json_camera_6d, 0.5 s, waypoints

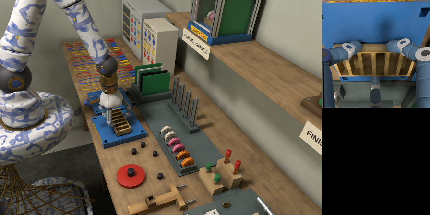R -192 50 1082, -2 77 63, 7 -63 77, 60, tips 0 -34 145, 26 11 144, -45 24 147. Base. Camera 737, 7 -81 -59
{"arm": {"position": [-0.192, 0.050, 1.082], "rotation": [-0.997, -0.059, 0.040, 0.068, -0.631, 0.772], "gripper": 0.060, "thumb": [0.000, -0.034, 0.145], "index": [0.026, 0.011, 0.144], "middle": [-0.045, 0.024, 0.147]}, "base": [0.000, 0.000, 0.000]}

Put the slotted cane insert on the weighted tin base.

{"arm": {"position": [-0.193, 0.055, 1.082], "rotation": [-0.997, -0.066, 0.037, 0.070, -0.620, 0.782], "gripper": 0.044, "thumb": [0.000, -0.025, 0.142], "index": [0.014, 0.008, 0.140], "middle": [-0.017, 0.010, 0.141]}, "base": [0.000, 0.000, 0.000]}
